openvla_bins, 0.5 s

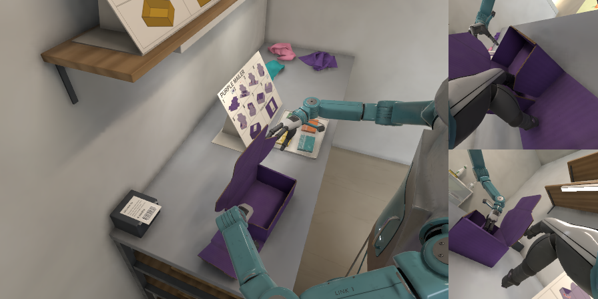R 198 -15 1127, -52 83 18, -57 -18 -80, 96, tips 15 -12 123, 20 103 125, 4 106 125. L 51 258 995, -16 63 76, -47 63 -62, 67, tips 13 -5 124, 21 -87 125, 4 -87 125. Base. Camera 1667, -2 -73 -68

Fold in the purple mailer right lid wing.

128 155 95 128 128 128 255 128 128 128 129 129 128 128 128 128 128 128 128 128 128 128 173 129 128 128 128 128 128 128 128 128 128 128 128
